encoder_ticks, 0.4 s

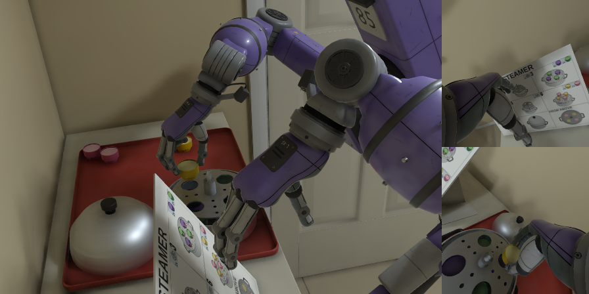R joints 8 108 49 126 84 -70 53, 489 -268 136, 0 0 -100, 100 1 0, 39, tips 15 19 124, 24 73 125, 6 73 126, -10 42 56. L joints 155 44 -73 105 85 -102 60, 520 143 275, 0 0 -100, -100 0 0, 96, tips 15 12 123, 21 -106 124, 4 -106 125, -13 -107 122. Torso joints 238. Base. Camera 738 577 693, -31 -80 -51, -91 40 -7
2134,3281,2603,3485,3007,1250,2648,39,15,19,124,24,73,125,6,73,126,-10,42,56,3807,2543,1218,3239,3020,892,2727,96,15,12,123,21,-106,124,4,-106,125,-13,-107,122,238,0,0,2048

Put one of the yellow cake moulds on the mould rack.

2109,3266,2576,3506,2957,1279,2669,24,16,30,122,23,67,124,6,66,124,-10,42,56,3807,2543,1218,3239,3020,892,2727,96,15,12,123,21,-107,123,4,-106,125,-13,-107,122,238,0,0,2048
